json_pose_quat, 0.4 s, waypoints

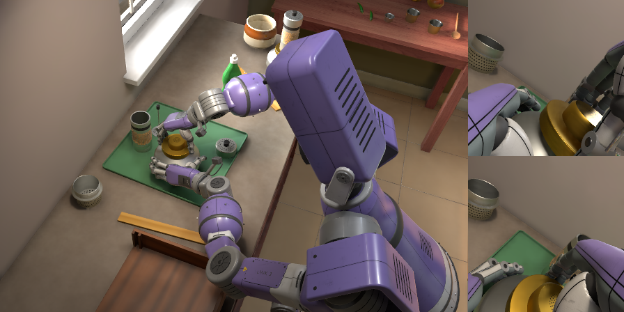R 506 -351 107, 0 0 -100, 97 -23 0, 83, tips 15 -2 125, 20 96 126, 4 97 125, -12 93 122. L 504 -342 58, 25 -89 -37, -96 -27 0, 96, tips 16 35 107, 21 -118 116, 4 -120 117, -13 -116 116. Base. Camera 305 607 1166, 2 -67 -75, -99 -11 8
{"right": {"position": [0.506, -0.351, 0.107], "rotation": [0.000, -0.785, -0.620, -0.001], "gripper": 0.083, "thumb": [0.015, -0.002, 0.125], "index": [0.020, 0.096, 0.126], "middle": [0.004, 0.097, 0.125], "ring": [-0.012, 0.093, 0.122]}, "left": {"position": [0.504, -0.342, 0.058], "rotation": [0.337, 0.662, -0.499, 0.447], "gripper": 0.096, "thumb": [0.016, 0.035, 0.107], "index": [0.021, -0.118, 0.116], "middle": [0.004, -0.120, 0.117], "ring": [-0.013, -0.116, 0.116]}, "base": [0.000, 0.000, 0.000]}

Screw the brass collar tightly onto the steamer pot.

{"right": {"position": [0.509, -0.352, 0.107], "rotation": [0.000, -0.909, -0.417, -0.001], "gripper": 0.068, "thumb": [0.017, 0.044, 0.120], "index": [0.018, 0.070, 0.126], "middle": [0.006, 0.082, 0.124], "ring": [-0.012, 0.088, 0.122]}, "left": {"thumb": [0.015, 0.028, 0.113], "index": [0.021, -0.115, 0.117], "middle": [0.004, -0.117, 0.118], "ring": [-0.013, -0.115, 0.116]}}
